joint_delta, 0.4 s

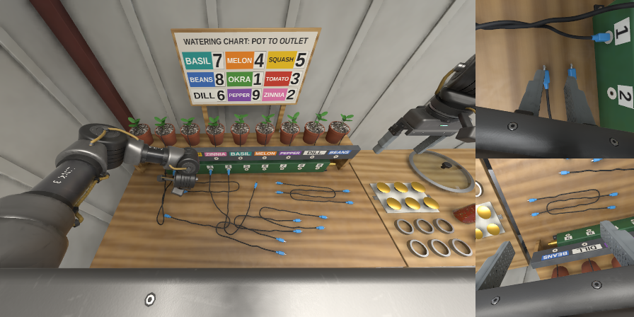R joints -25 132 17 115 -61 28 138, 428 -467 440, 0 0 -100, 0 100 0, 110. L joints 74 20 -118 95 -81 -41 72, 499 283 90, 31 41 -86, 94 -29 20, 27. Torso joints 914. Base. Head 0 52. Camera 126 -2 783, 62 0 -79, 0 -100 0

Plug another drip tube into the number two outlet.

R500500499499500500499500 L499463467357603552392500 B500500500
